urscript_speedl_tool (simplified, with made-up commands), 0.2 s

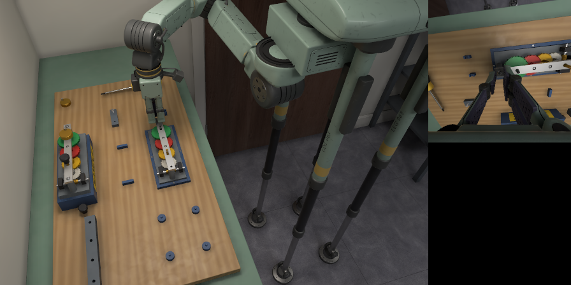R -159 691 727, 0 100 0, 17 0 -99, 14. Base. Camera 791, 0 74 67, 100 -1 0

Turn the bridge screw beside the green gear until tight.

speedl(in_tool([-0.006, 0.007, 0.000, 0.03, 0.01, -1.23]), a=5)
rq_move(225)
set_base([0.000, 0.000, 0.00])
